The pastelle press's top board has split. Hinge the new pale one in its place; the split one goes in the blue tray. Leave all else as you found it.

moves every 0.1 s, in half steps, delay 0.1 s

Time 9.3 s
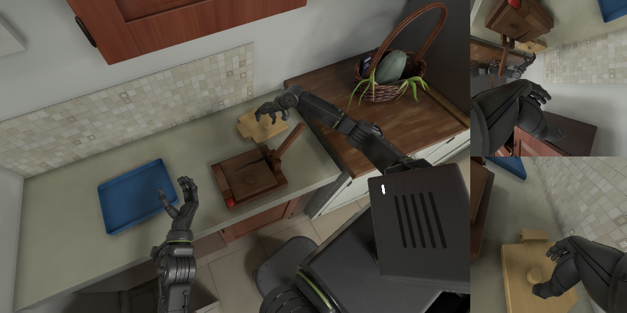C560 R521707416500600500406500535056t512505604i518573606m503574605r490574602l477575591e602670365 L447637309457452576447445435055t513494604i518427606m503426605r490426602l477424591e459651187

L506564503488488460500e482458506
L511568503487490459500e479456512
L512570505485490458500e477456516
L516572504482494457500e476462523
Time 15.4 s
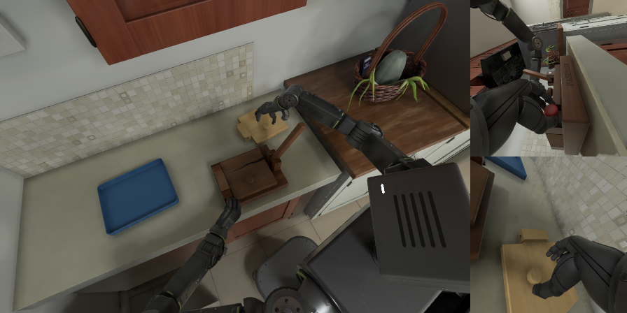C560 R521707416500600500406500535056t512505604i518573606m503574605r490574602l477575591e602671364 L481711319490548587415542467017t512475604i520447605m502446605r490452602l477450592e441648222

L533498422t505469486i496516494m502515494
L535498417t505471487i497514494
L535500417t504473489i498514495m502514494
L533500418t504474490i499513496m502513495
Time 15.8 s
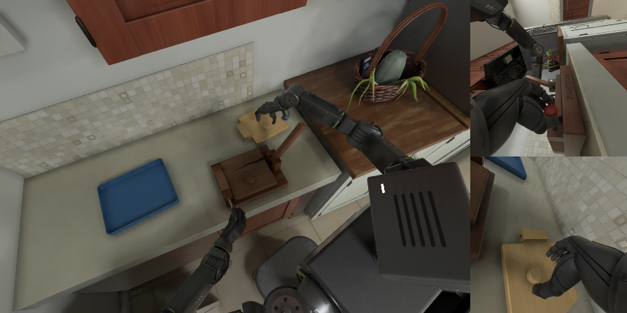C560 R521707416500600500406500535056t512505604i518573606m503574605r490574602l477575591e602671364 L485710307490548587415542467017t512476604i518446605m502446605r490452602l477450592e443647214

L532502421t503475490e523494440
L530502424502500499500i498512496
L523508440504500500500t503476491
L515512466508500502500
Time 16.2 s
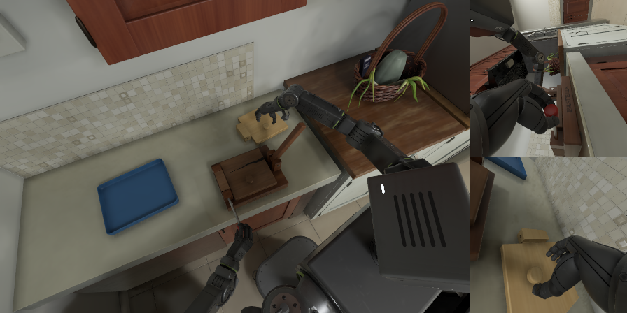C560 R521707416500600500406500535056t512505604i518573606m503574605r490574602l477575591e602671365 L491711292489547588415542467018t513476604i518446605m503446605r490452602l477450592e448645202

L506516487509500504500t503474490
hold
hold
hold
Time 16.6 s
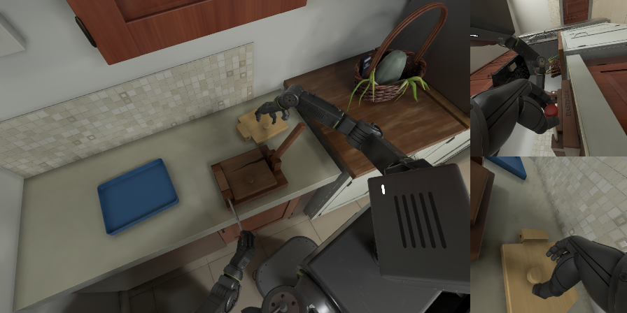C560 R521707416500600500406500535056t512505604i518573606m503574605r490574602l477575591e602671365 L492713290489543590415542469018t513476604i518446605m503446605r490452602l477450592e447647203

hold
Lt502486496i499507498m501507498
Lt500499500i500501500m500501500
Lt500501500i500499500m500499500r500499500l500499500
Lt500501500i500498500m500498500r500498500l500498500
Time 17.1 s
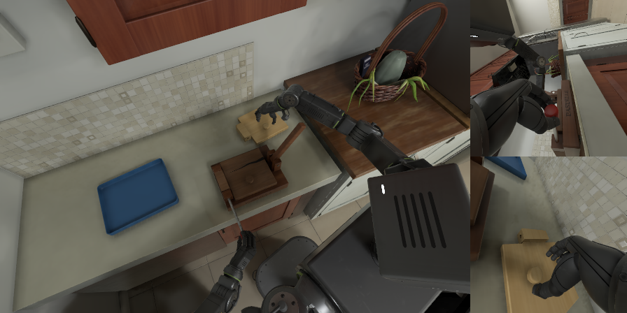C560 R521707416500600500406500535056t512505604i518573606m503574605r490574602l477575591e602671365 L492713289489543590415542469020t512478605i518446606m503445606r490452602l477450592e447647203

L502500499t500501500i500498500m500498500r500497500l500497500
Lt500502500i500497500m500497500r500496500l500496500
Lt500508500i500492500m500492500r500491500l500488500
Lt500512500i500487500m500487500r500481500l499484501
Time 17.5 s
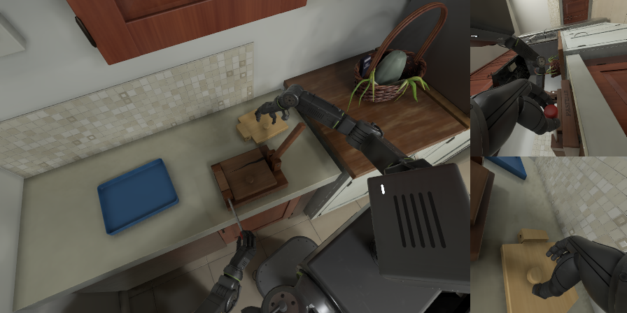C560 R521707416500600500406500535056t512505604i518573606m503574605r490574602l477575591e602671365 L492713289489543590415542469025t512480605i518443606m503442606r490448602l477446592e447647203

Lt500514500i500485500m500485500l499483500
Lr500488500l501489500
Lr500492500
Lm500499500
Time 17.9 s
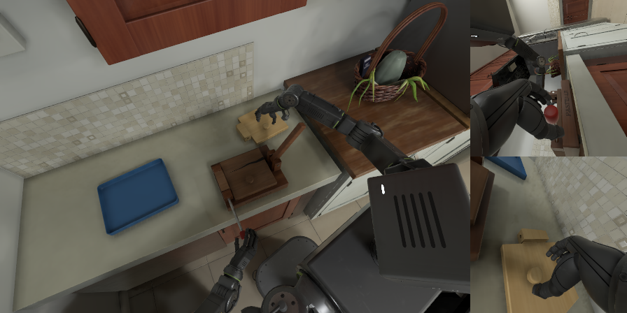C560 R521707416500600500406500535056t512505604i518573606m503574605r490574602l477575591e602671365 L492713289489543590415542469055t512494605i518427606m503427606r489430602l476427592e447647203

Li499500500l500498499
hold
L503494489
L505484469499500498500
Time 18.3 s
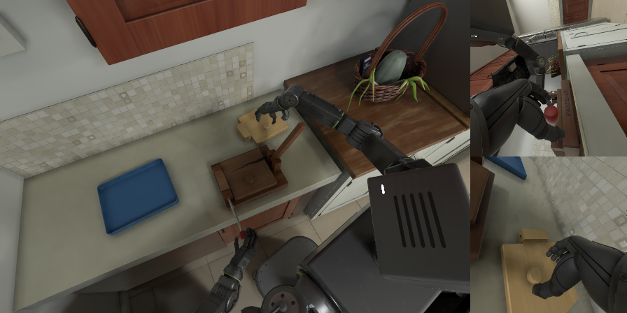C560 R521707416500600500406500535056t512505604i518573606m503574605r490574602l477575591e602671365 L492713289489543590415542469056t512495605i517427606m503426606r489426603l477425591e447647203

L509466460502496492500
L511448468505488481500
L512438493508482470500
L509436520507480464500
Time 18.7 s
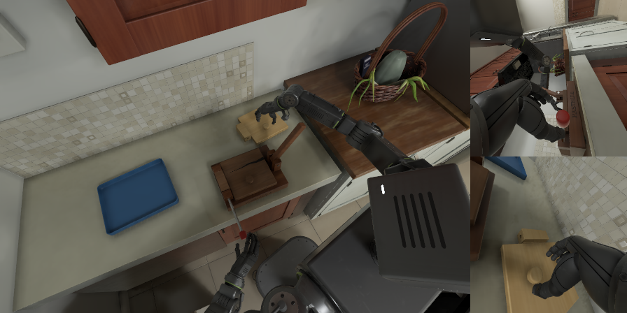C560 R521707416500600500406500535056t512505604i518573606m503574605r490574602l477575591e602671365 L493707284488543590419548466056t512495605i517427606m503426606r489426603l477424591e450643197

L508442537505480462500
L507452547505480462500
L507462552504480460500
L509472555502480460500
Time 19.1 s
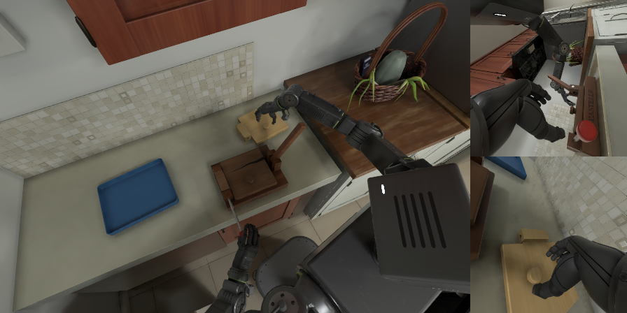C560 R521707416500600500406500535056t512505604i518573606m503574605r490574602l477575591e602671365 L494697290487543589437566459056t512495605i517427606m503426606r489426603l477424591e450643197

L510480557501482458500
L508486558499482459500e487544549
L507490556497484460500e492544549
L507492556493484460500e492540549
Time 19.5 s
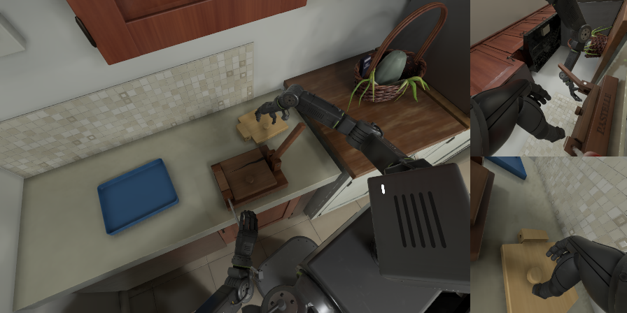C560 R521707416500600500406500535056t512505604i518573606m503574605r490574602l477575591e602671365 L495694300488546588460579453056t512495605i517427606m503426606r489426603l477424591e447649206

L506494554490484459500
L507494556488484460500
L506496554487484461500
L506498554482486462500
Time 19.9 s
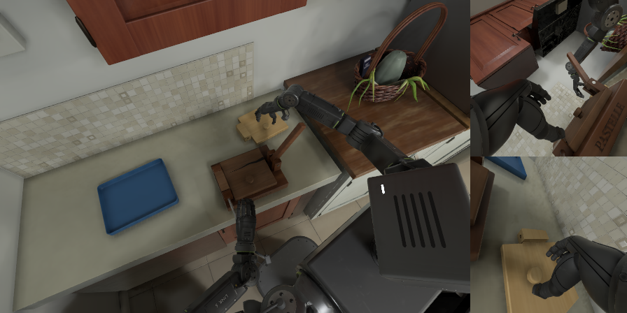C560 R521707416500600500406500535056t512505604i518573606m503574605r490574602l477575591e602671365 L496693310492553584484583446056t512495605i517427606m503426606r489426603l477424591e445656214

L505498553477486465500
L505498553473486470500
L507498552468486473500
L506498550465486476500e491496572
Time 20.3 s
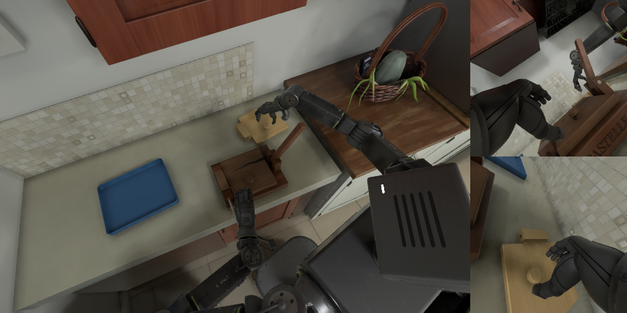C560 R521707416500600500406500535056t512505604i518573606m503574605r490574602l477575591e602671365 L497694319498565576506576435056t512495605i517427606m503426606r489426603l477424591e445660223

L507498547465486479500
L506498545462486483500
L506500543460484484500
L505500541460484487500
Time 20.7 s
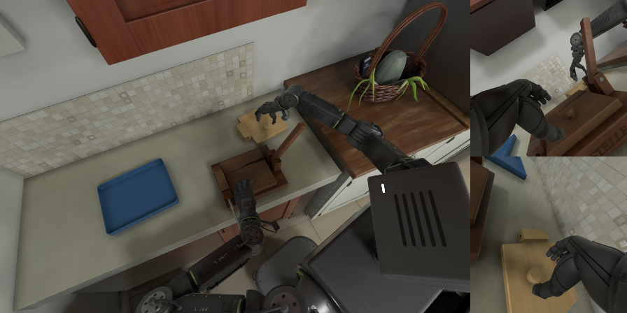C560 R521707416500600500406500535056t512505604i518573606m503574605r490574602l477575591e602671364 L498694328502582557523556420056t512495605i517427606m503426606r489426603l477424591e443658239

L506500538459484489500
L506500538460482491500e504466593
L505500536459482494500e510460596
L505500536460480496500e513452597
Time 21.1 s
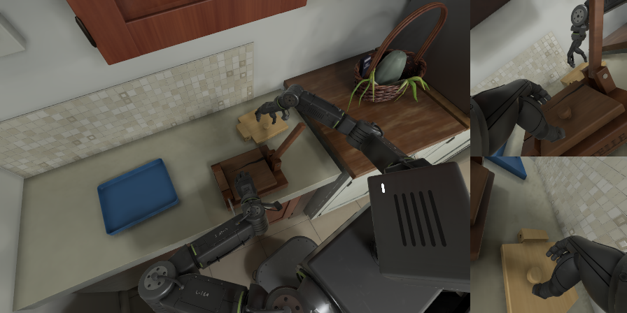C560 R521707416500600500406500535056t512505604i518573606m503574605r490574602l477575591e602671364 L499695334503592539533536413056t512495605i517427606m503426606r489426603l477424591e443656250

L504500535459480497500e521448595
L506500534460480498500e526436596
L507500531461480500500e532422595
L505500527462480502500e535416586
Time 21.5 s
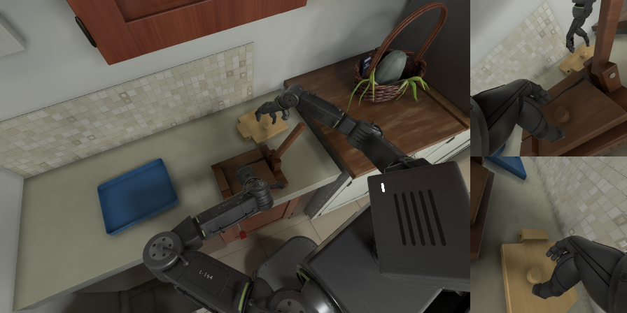C560 R521707416500600500406500535056t512505604i518573606m503574605r490574602l477575591e602671364 L499696340502599516544514411056t512495605i517427606m503426606r489426603l477424591e446647266

L503498521472482503500e533428569
hold
L500498504494496501500
L499498498
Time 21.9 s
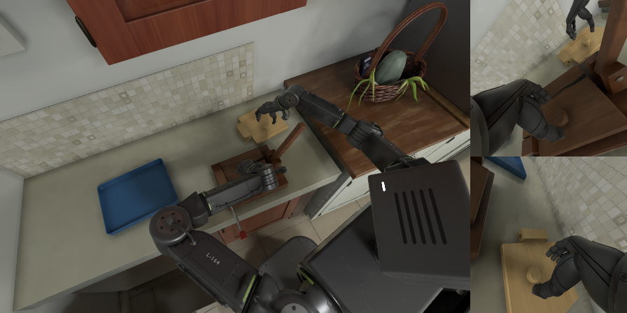C560 R521707416500600500406500535056t512505604i518573606m503574605r490574602l477575591e602670364 L500696343500600501552501415056t512495605i517427606m503426606r489426603l477424591e452635279

hold
hold
L499518498t500496500i500504500m500505500r500504500l500507501e502498503
L496536498500500500500i500509500e504494507
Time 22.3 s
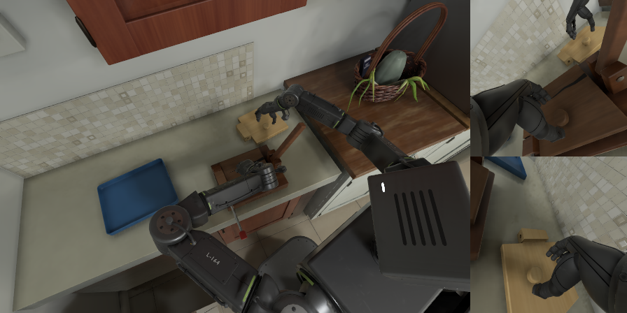C560 R521707416500600500406500535056t512505604i518573606m503574605r490574602l477575591e602670364 L500696343500600500552500415056t512495605i517427606m503427606r489426603l477425591e452634279

L496546498t500496500i500503500m500505500r500504500l500506500e511492515
L496544498t500496500i500504500m500505500r500505500l500504500e509490516
L498540497t500496500i500502500r500505500l500502500e512490516
L498534497t500496500e511496515
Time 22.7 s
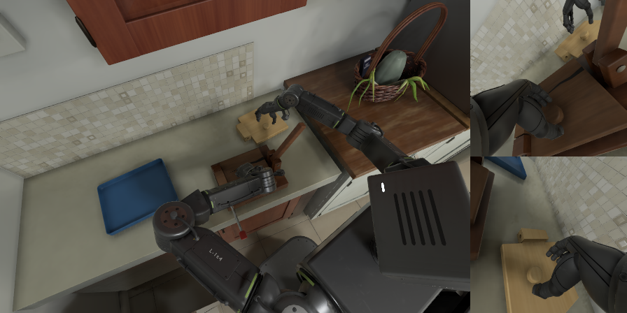C560 R521707416500600500406500535056t512505604i518573606m503574605r490574602l477575591e602671364 L499704343500600500552500415045t512490605i517433606m503433606r490432603l477433592e453633281

L500522496i500502499m500502499e508498509
L501510497t501486498i500508499m500505499
L501502497t500497500i500502500m500501500
Lt500499500i500499500m500499500
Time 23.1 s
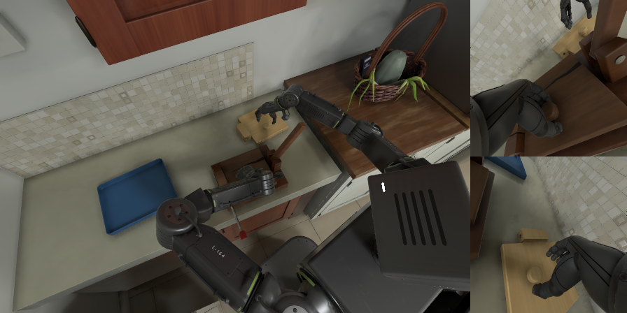C560 R521707416500600500406500535056t512505604i518573606m503574605r490574602l477575591e602671364 L499707343500600500552500415030t513481604i517439605m503438605r490434603l477433592e454632283

Lt500505500i500496500
Lt500499500i500502500m500503500r500503500l500502500
Lt500497500m500505500r500506500l500504500
hold
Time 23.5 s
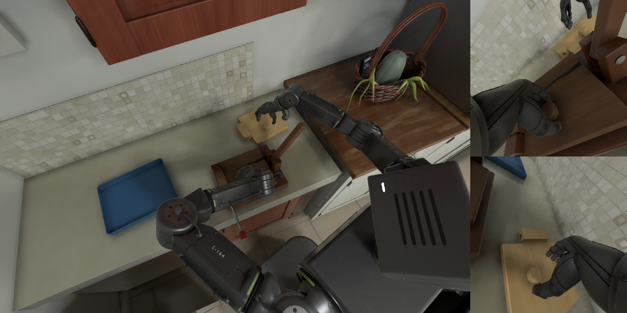C560 R521707416500600500406500535056t512505604i518573606m503574605r490574602l477575591e602671364 L499707343500600500552500415033t513483604i517437605m503437605r490436603l477434592e454632283

Lt500496500i500505500m500505500r500506500l500504500
Lt500496500m500505500r500506500l500504500
Li500505500m500505500r500506500l500505500
Lt500496500i500505500m500505500r500506499l500505500
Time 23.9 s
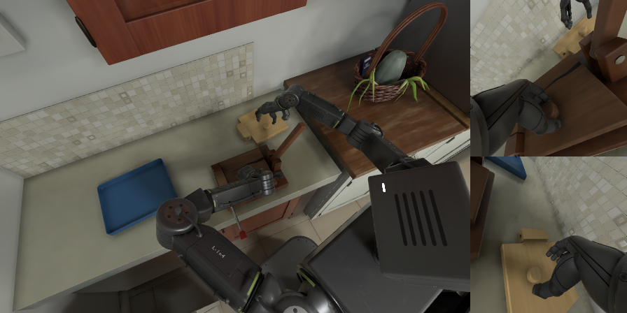C560 R521707416500600500406500535056t512505604i518573606m503574605r490574602l477575591e602671364 L499707343500600500552500415025t513480604i517442605m503444605r490444603l477439592e454632283

Lt500501500i500505500m501500500r500506500l500505500
Lt500494499i500503499m500501499r500503500l500506500
Lt501484496i500507498m500503499
Lt502475492i500512496m500506498
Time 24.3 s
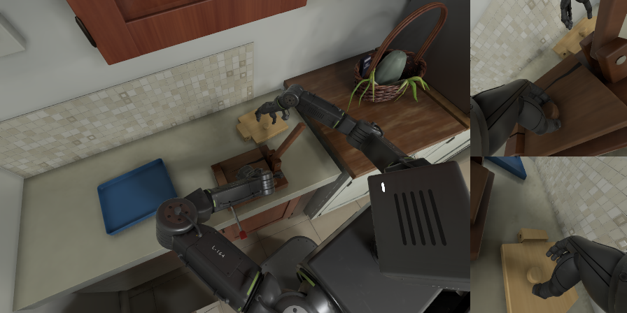C560 R521707416500600500406500535056t512505604i518573606m503574605r490574602l477575591e602671364 L499707343500600500552500415023t513480604i517443605m503445605r490449602l477446592e454632283

Lt502475491i500512496m501507497
Li500514496m501508497r500501500l500502500
L503494501502500503500e508488509
L505484501504500507500e510476513
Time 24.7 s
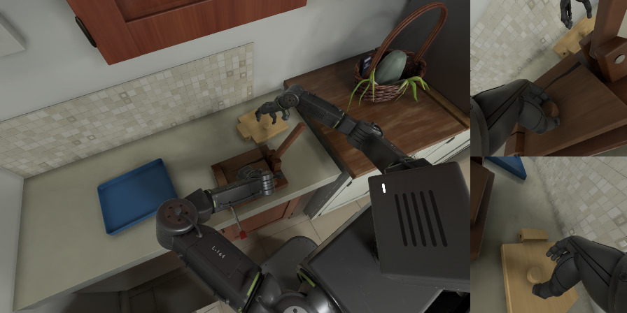C560 R521707416500600500406500535056t512505604i518573606m503574605r490574602l477575591e602671364 L499707343500600500552500415019t513477604i518444605m504446605r490450602l477448592e454632283

L505472501e517460518
L504460500503500505500e513444511
L503454498t501478492i498516495m500509497e514436508
L502448496e509442499
